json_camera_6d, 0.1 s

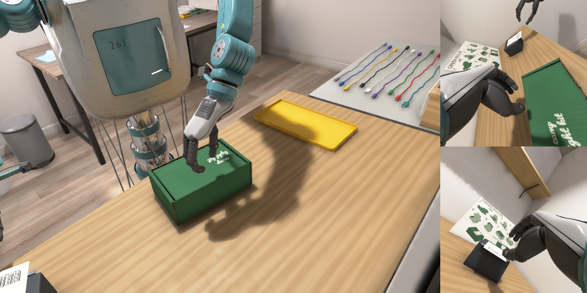R -420 159 530, 52 82 -22, 17 -36 -92, 30, tips 15 24 125, 21 69 125, 5 69 125. L -33 27 632, 8 80 60, 59 -52 62, 35, tips 15 -22 124, 21 -72 125, 4 -72 125. Base. Camera 537, -8 -80 -60
{"right": {"position": [-0.420, 0.159, 0.530], "rotation": [0.836, -0.444, 0.323, 0.167, -0.355, -0.920], "gripper": 0.030, "thumb": [0.015, 0.024, 0.125], "index": [0.021, 0.069, 0.125], "middle": [0.005, 0.069, 0.125]}, "left": {"position": [-0.033, 0.027, 0.632], "rotation": [-0.805, -0.302, 0.510, 0.588, -0.520, 0.620], "gripper": 0.035, "thumb": [0.015, -0.022, 0.124], "index": [0.021, -0.072, 0.125], "middle": [0.004, -0.072, 0.125]}, "base": [0.000, 0.000, 0.000]}

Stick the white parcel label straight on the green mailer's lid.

{"right": {"position": [-0.406, 0.202, 0.543], "rotation": [0.838, -0.440, 0.322, 0.168, -0.354, -0.920], "gripper": 0.030, "thumb": [0.015, 0.024, 0.125], "index": [0.021, 0.069, 0.125], "middle": [0.005, 0.069, 0.125]}, "left": {"position": [-0.033, 0.027, 0.632], "rotation": [-0.806, -0.302, 0.510, 0.587, -0.519, 0.621], "gripper": 0.035, "thumb": [0.015, -0.021, 0.124], "index": [0.021, -0.072, 0.125], "middle": [0.004, -0.072, 0.125]}, "base": [0.000, 0.000, 0.000]}
